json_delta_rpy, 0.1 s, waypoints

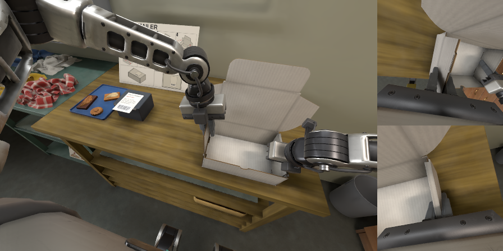R 427 -180 24, 41 3 -91, 2 -100 -2, 9. L 403 46 111, 2 -25 -97, 3 -97 25, 12. Base. Head 17 48. Camera 115 23 453, 64 19 -74, 29 -96 0

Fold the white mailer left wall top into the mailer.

{"right": {"position": {"x": 0.6, "y": -1.4, "z": -8.6}, "rotation": {"roll": -0.8, "pitch": -1.5, "yaw": -0.2}, "grip": 0.00}, "left": {"position": {"x": 0.5, "y": 0.0, "z": 0.5}, "rotation": {"roll": -0.9, "pitch": 0.1, "yaw": -0.1}}, "head": {"pan": -0.5, "tilt": -0.4}}
